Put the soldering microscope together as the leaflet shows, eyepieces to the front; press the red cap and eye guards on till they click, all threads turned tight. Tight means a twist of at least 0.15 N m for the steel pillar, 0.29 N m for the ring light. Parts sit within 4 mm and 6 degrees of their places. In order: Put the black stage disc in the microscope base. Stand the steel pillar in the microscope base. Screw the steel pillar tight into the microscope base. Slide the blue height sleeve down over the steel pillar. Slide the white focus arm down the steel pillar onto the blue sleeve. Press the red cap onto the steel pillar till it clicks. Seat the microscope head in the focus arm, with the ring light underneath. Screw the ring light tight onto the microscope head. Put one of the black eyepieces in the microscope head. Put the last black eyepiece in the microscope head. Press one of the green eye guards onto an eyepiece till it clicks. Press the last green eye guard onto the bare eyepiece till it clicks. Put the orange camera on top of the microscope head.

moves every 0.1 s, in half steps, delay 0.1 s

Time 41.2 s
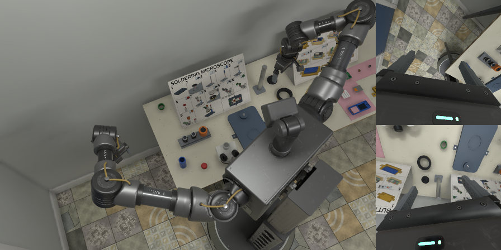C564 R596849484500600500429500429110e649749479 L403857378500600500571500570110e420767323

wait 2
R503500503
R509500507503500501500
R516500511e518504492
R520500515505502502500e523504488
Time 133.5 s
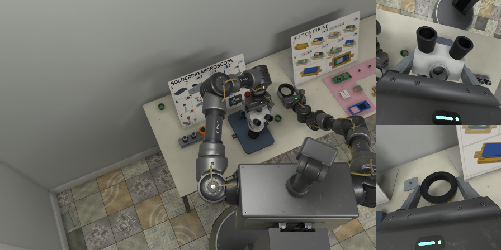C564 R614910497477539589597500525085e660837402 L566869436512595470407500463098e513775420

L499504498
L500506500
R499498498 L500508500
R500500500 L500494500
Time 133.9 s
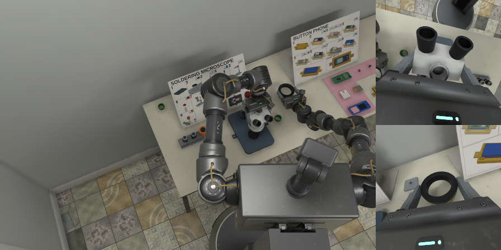C564 R614909497477539589597500525085e660837402 L566870435511595470407499463098e513776421

hold
hold
hold
L499494498
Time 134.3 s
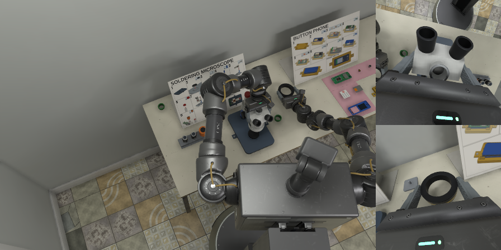C564 R614910498477539589597500525085e660837402 L566870436512595469407500463098e513776420

hold
R498498496
R490496476500498500500
R478494451500494500500
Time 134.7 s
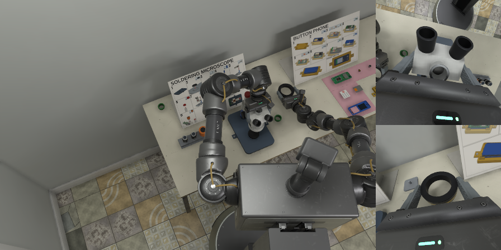C564 R614910497477539589597500525085e661837402 L566870436512595470407500463098e513776421

R468492422500490500500
R459488400503488501500
R453488387503488501500
R450490380501488502500
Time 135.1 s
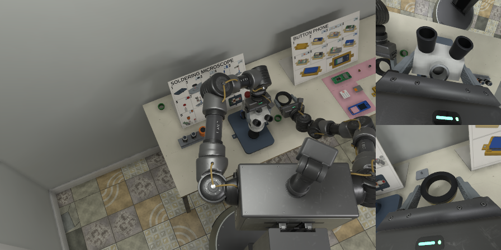C564 R607908481471539588595500531085e668836400 L566870436512595470407500463098e513776421

R450488380500486500500e526520474
R449488378500486500500e521528469
R449488378503486501500e517542458
R450490380503486501500e507546460
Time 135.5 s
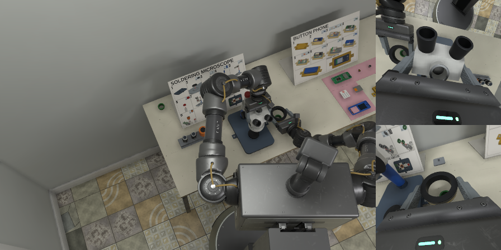C564 R597906457464539585592500539085e673839395 L566870436512595470407500463098e513776421

R450490380503486501500e501550456
R448488381503486501500e497556449
R448488381503488501500
R448488390503490501500
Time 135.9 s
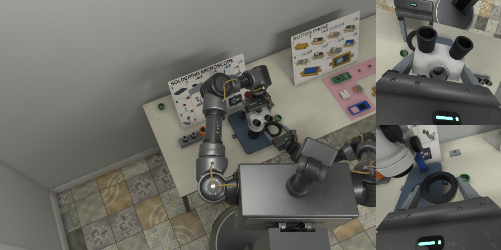C564 R588904433456538581588500548085e674848387 L566870436512595470407500463098e513776421

R442490427501498502500
R440492472501508502500e436550469
R443496520501518502500e427546473
R454500549500524500500
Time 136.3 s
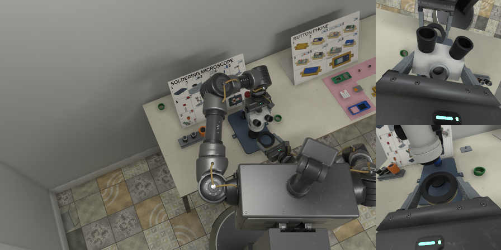C564 R576902422456537582588500547085e667859379 L566870436512595470407500463098e513776421

R458500564500526500500
R460498563500526500500
R465498555500522500500
R473498542500518500500
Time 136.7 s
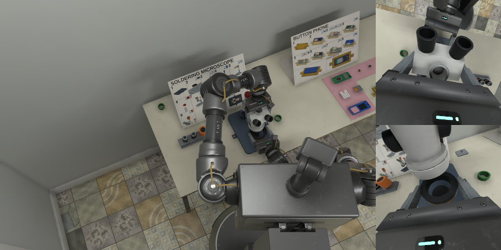C564 R568902434471537588595500531085e651864377 L566870436512595470407500463098e513776421

R485498522
R494498507
R502498499
hold
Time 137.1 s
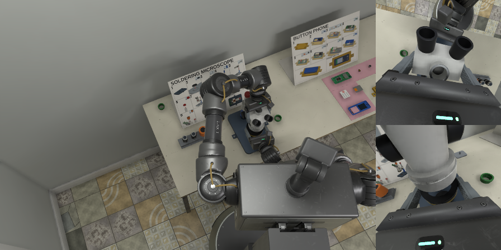C564 R565902438476537590597500525085e643865377 L566870436512595470407500463098e513776421

hold
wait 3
R501498497
R502494495
R501492493
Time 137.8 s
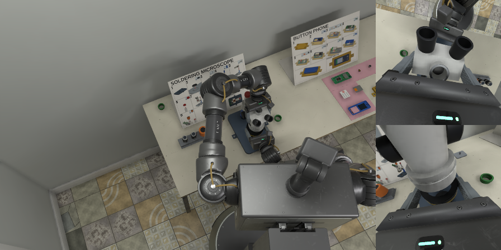C564 R565902438476537590597500526085e643865378 L566870436512595470407500463098e513776421

R499490494
R500488496
R499488498
R500488500
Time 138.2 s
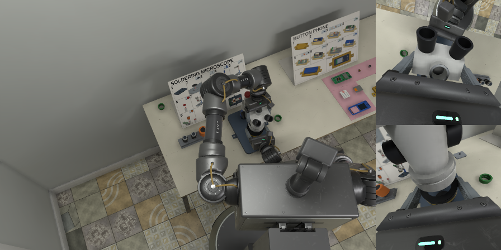C564 R566900437476537590597500526085e643865378 L566870436512595470407500463098e513776421

R500488500
R501486497
R501488497
R500488500
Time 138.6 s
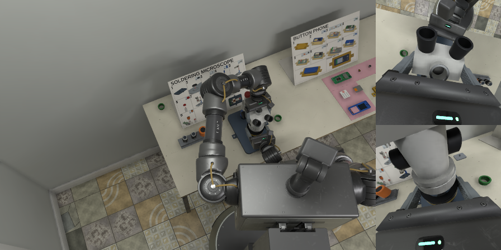C564 R566898437476537590597500526085e644865378 L566870436512595470407500463098e513776421

R500488500
R499488498
R501488497
R501490497
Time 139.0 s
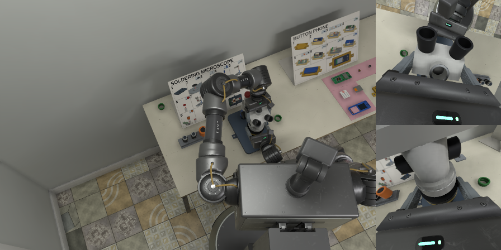C564 R566896437476537590597500526085e644864379 L566870436512595470407500463098e513776421

hold
R499496498
Re499496507
hold
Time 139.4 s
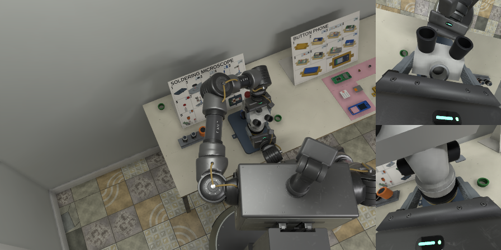C564 R566895437476537590597500525085e643864379 L566870436512595470407500463098e513776421

R499498498 L499492498
L499494498
hold
hold
hold
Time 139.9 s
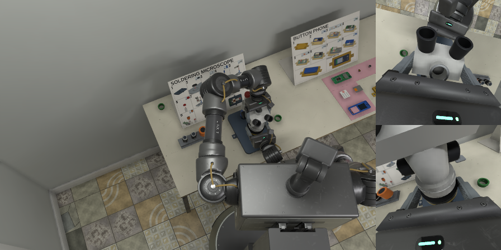C564 R566895437476537590597500525085e643864380 L566870436512595470407500463098e513776421

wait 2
R500496500500496500500
R498494501500478500500
R498494501500456500500
R498494501502432499500e634408568
R497496499502414499500
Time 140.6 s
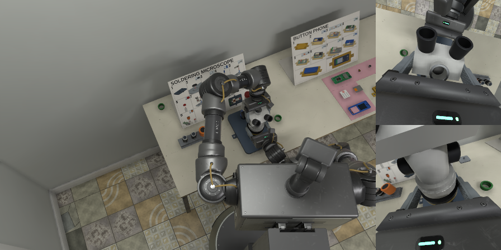C564 R565895437465537586592499538085e652860383 L565870436512595470407500463098e512776421

R497496497502402499500
R498498495499400498500
R499498494498412496500
R500498496498430496500e496428545
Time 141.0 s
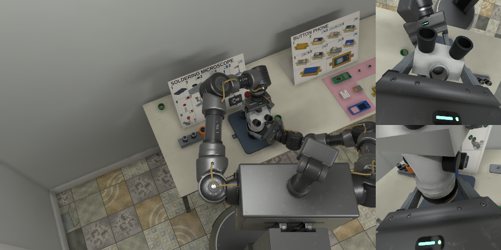C564 R565895437421537549553498585085e673837397 L566870436512595471407500463098e512776421

R500502496499458498500
R501506497500482500500
R501508497
L501492497
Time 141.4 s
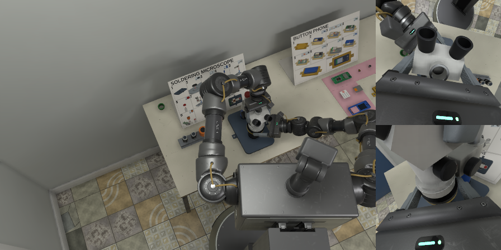C564 R565895437410538521522498598085e672828403 L566870436512595470407500463098e513776421

hold
hold
R502504499499502498513
R500500500499506498500
R500500500499524498500
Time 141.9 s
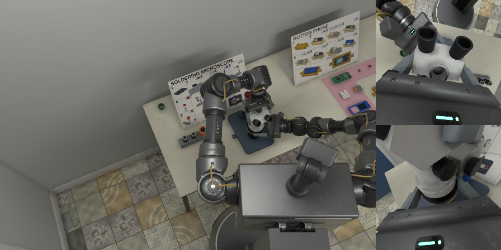C564 R565895436410538521522498598085e672828403 L566870436511595470407500464098e513776421

R498498501500544500500
R500498500499570503500e500562461
R501496502499586503500
R501496502499598503500
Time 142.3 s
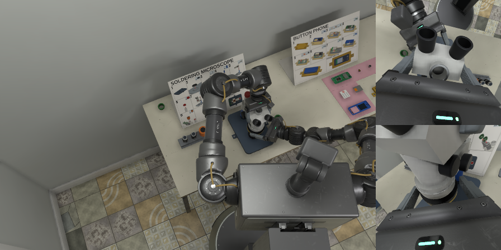C564 R565895437422537550554499584098e673834399 L566870436512595470407500463098e513776421

R503498501499598503500
R505502498498584501500e374618422
R505504496498564501485e378592425
R505502496500542500500
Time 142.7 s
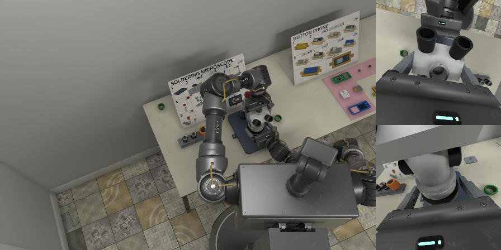C564 R565895438463538585592500540098e657857385 L566870436512595470407500463098e513776421

hold
R500498500502490499500
R499496503504460498500
R496496502504432498500e631412570
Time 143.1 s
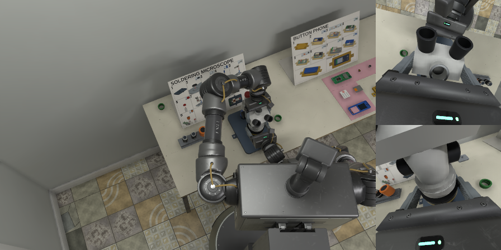C564 R565895437469538587594500534087e648863379 L566870436512595470407500463098e513776421

R497496497502414499500
R496496495502404499500
R498498495501400497500e562374571
R499500494501410497500
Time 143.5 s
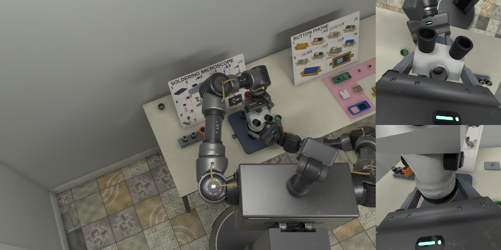C564 R565895437426537557560499580087e671844393 L566870436512595471407500463098e512776421

R499500494500428496511
R500500496499458498500
R501498497499486498500
R501498497500516500500
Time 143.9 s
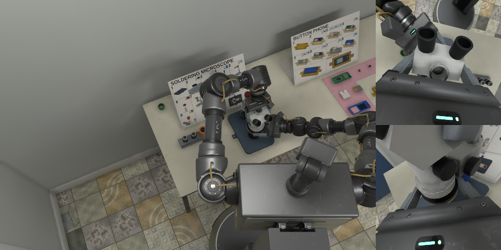C564 R565895437410538521522498597095e673829402 L566870436512595470407500463098e513776421

R500498500500538500500
R497498499501564502500
R499496503501584502500
R500498500499596503500e442614436
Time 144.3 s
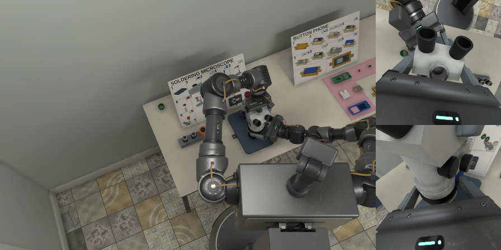C564 R565895437420538548551499586098e674835398 L566870436512595470407500463098e513776421

R503498501499598503500
R504500498499588503500e372622421
R505502496498570501485e370602422
R505502496498548501500
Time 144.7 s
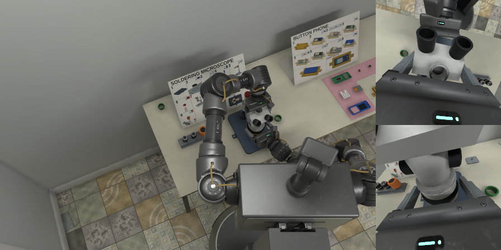C564 R565895438461538584591500542098e658857385 L566870436512595470407500463098e513776421

R503502497500526500500
R501498502503496501500
R498498501504464498500
R496496502504436498500e628418562
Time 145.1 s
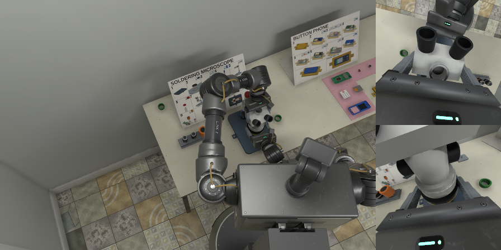C564 R565895437470538588595501532087e647865378 L566870436512595470407500463098e513776421

R497496499504418498500
R497498497501406497500
R496500495501398497500e573374577
R498500495500406496500
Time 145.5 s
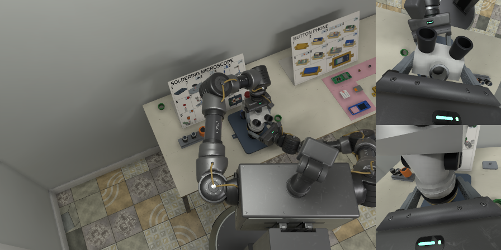C564 R565895437428537559563499578087e671846390 L566870436512595471407500463098e512776421

R499500494500424496511
R500500496500454496500
hold
R501500497500510500500
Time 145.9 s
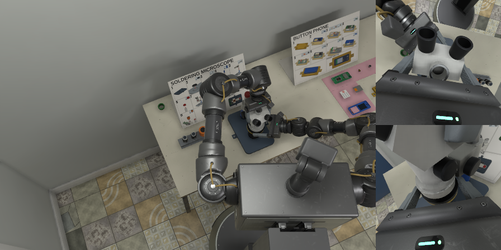C564 R565895437410538522523498597098e674830401 L566870436512595470407500463098e512776420

R500498500501534502500
R500498500501560502500
R498496501501580502500e484582448
R501496502499594503500
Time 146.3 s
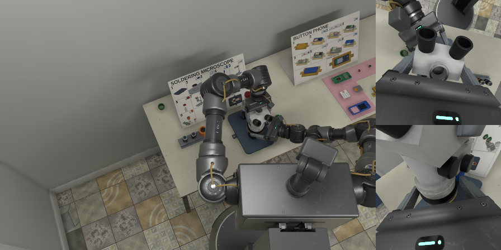C564 R565895437419538545548498588098e675835397 L566870436512595470407500463098e513776421

R501496502500600504500
R505500498497590503500
R507504495496574502485
R505502498498552501500
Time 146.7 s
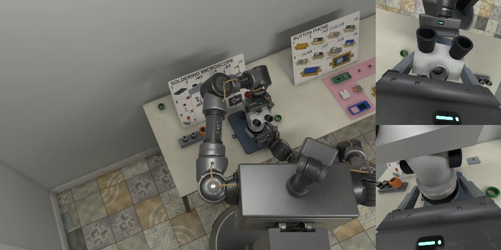C564 R565894438459537583590501544098e660857384 L566870436512595470407500463098e513776421

R503502497500530500500
R503498501502500499500
R499498503504470498500
R496496502504442498500e619428557
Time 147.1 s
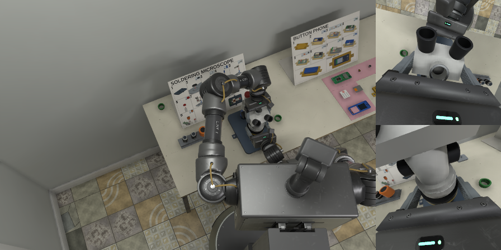C564 R565895437471538588595501531086e646865378 L566870436512595470407500463098e513776421

R496496500504422498500
R497498497501406497500
R496500495501398497500e582370578
R498500495500404496500
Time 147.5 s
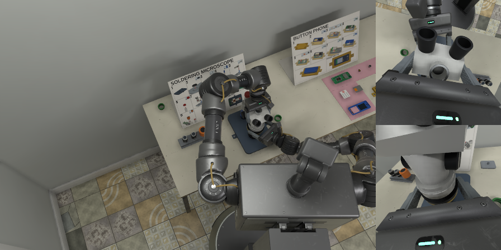C564 R565895437430537561565499576086e670847390 L566870436512595471407501463098e512776421

R499500494500420496500
R500500496500444496500
hold
R501500497
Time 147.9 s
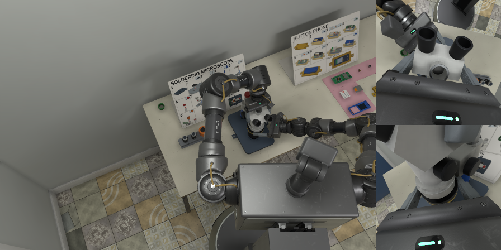C564 R565895437410538521522498597086e674830401 L566870436512595471407500463098e512776421

hold
hold
R500500500502500499512
R500500500500506500500 L499492498496500502500
R500500500500524500500
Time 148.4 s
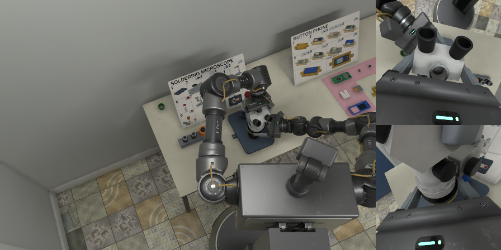C564 R565895437410538521522498598086e673829401 L566870436512595470407500463098e513776421

R500498500500544500500
R499498498501568502500
R499494503502586504500e473594444
R501496502501596502500
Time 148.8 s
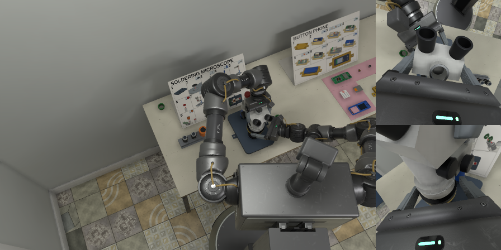C564 R565895437419538544547499588098e675837396 L566870436511594469407499463098e514776420

R503496501499596503500
R503502497496584502500 L497494499499500498500
R505504496498566501485
R503502497500544500500
